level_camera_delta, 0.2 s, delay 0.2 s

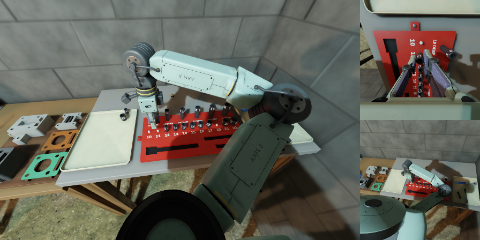R -105 382 346, 0 100 0, -13 0 99, 16. Base. Camera 460, 0 73 69, 100 0 0

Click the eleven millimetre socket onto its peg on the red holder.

R510514505500500499484 B500500500
